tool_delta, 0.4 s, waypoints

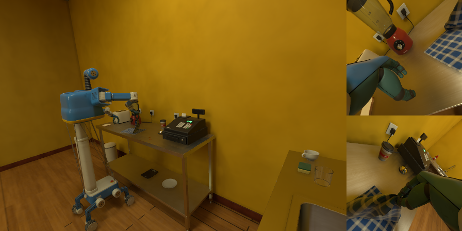R -504 487 2073, 0 100 0, 91 0 -41, 2, tips 14 34 125, 22 49 125, 5 52 126. L -840 561 2219, 0 100 0, -50 0 -86, 50, tips 15 -14 124, 21 -79 125, 4 -79 125. Base. Camera 656, -1 22 98, 100 6 0

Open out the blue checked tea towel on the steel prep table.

R471632472500500500498t505532486i497481491m500489494 L608527527500500497501t500500500i500500500m500501500 B500500500
